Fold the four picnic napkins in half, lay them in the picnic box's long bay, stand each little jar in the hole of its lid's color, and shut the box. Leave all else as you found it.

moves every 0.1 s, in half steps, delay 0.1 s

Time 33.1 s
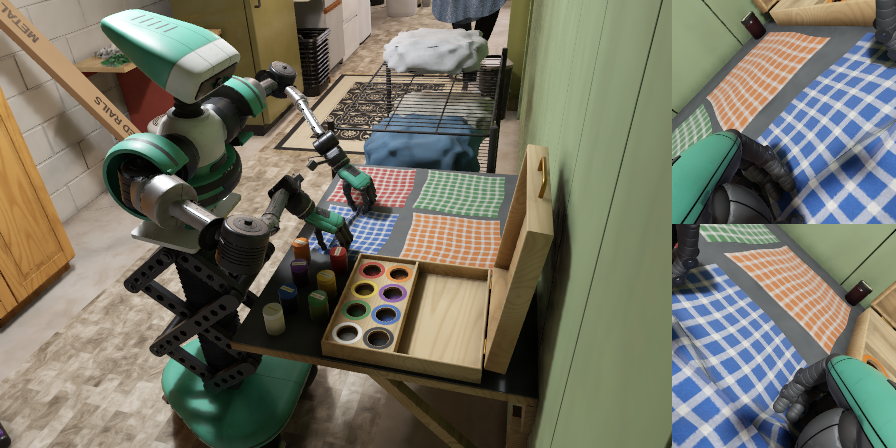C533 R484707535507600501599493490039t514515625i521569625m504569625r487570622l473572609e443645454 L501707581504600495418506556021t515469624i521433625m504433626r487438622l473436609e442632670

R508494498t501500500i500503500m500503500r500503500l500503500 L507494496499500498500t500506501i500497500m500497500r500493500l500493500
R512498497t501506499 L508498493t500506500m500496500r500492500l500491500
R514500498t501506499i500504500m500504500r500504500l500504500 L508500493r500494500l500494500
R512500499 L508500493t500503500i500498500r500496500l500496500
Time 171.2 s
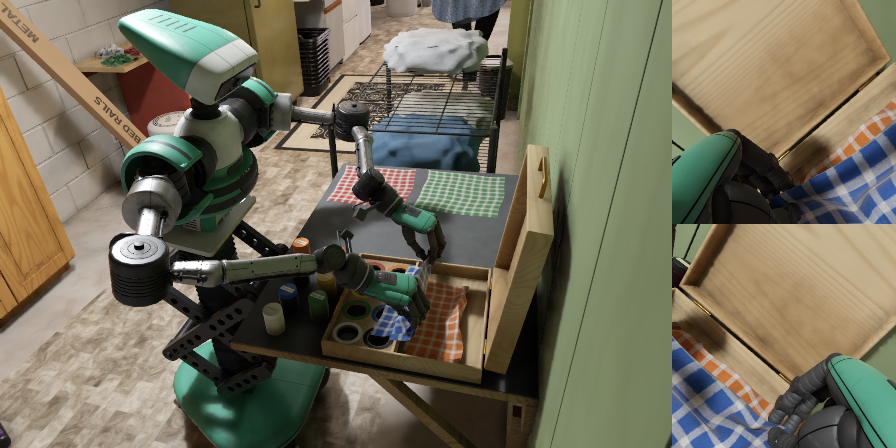C533 R525687441529596500595471488000t516541623i521556625m504556625r487551622l472554609e408630418 L539687488524596484415529544000t516459623i522444625m504445625r487449622l472448609e500642593

R519520494501500502500 L521518494
R519520494 L521520494501500502500
R521518494 L521520494
R521518492 L521518494
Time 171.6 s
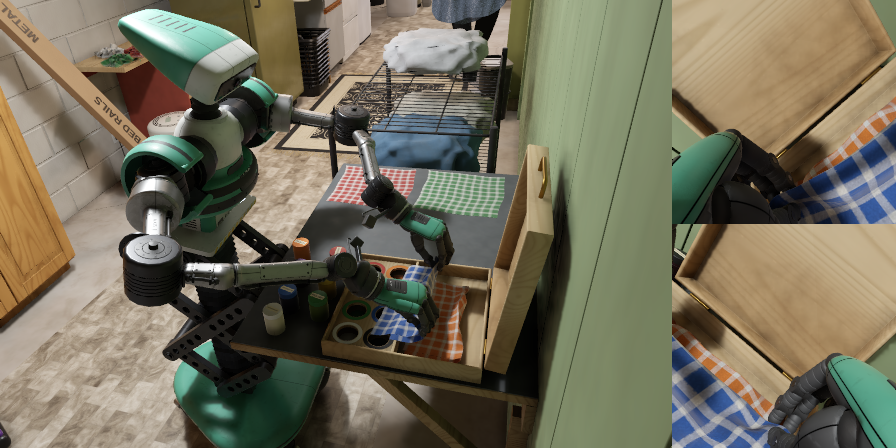C533 R530691440528596500595472488000t516541623i521556625m504556625r487551622l472554609e413631419 L544691486523596484415528544000t516459623i522444625m504445625r487449622l472448609e499644591

R521518492 L521518494
R521518494501500502500 L521516494500500500500e499498488
R521516494 L522516496501500502500
R521514494 L522514496
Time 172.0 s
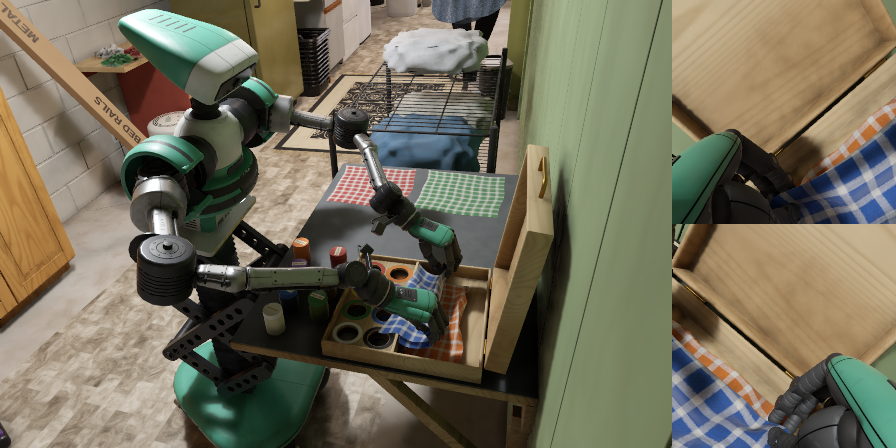C533 R534695439527596501596473488000t516541623i521556625m504556625r487551622l472554609e418632420 L548695485523596485414527544000t516459623i522444625m504445625r487449622l472448609e499645588

R521514494 L521514494
R519512494499500502500 L519512494
R517512495 L517510495500500500500
R512508497 L512508497
